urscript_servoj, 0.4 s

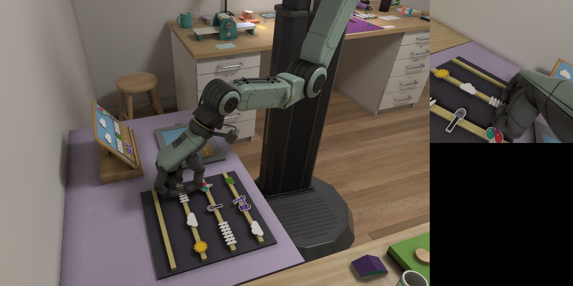R joints 64 20 86 -7 -68 27, 371 -580 7, 17 1 -98, 5 -100 0, 7, tips 22 37 129, 24 73 130, 8 53 81, -14 49 72. Torso joints 655. Base. Camera 940 -638 577, -78 20 -59, 25 97 -1
servoj([1.1141, 0.3462, 1.4989, -0.1196, -1.1872, 0.4691])
rq_move(240)
set_thumb([0.022, 0.037, 0.129])
set_index([0.024, 0.073, 0.130])
set_middle([0.008, 0.053, 0.081])
set_ring([-0.014, 0.049, 0.072])
set_torso([0.655])
set_base([0.000, 0.000, 0.0000])

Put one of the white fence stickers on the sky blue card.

servoj([1.1142, 0.3524, 1.5295, -0.1178, -1.2239, 0.4641])
rq_move(255)
set_thumb([0.022, 0.041, 0.127])
set_index([0.024, 0.070, 0.129])
set_middle([0.008, 0.054, 0.078])
set_ring([-0.014, 0.050, 0.069])
set_base([0.000, 0.000, 0.0003])
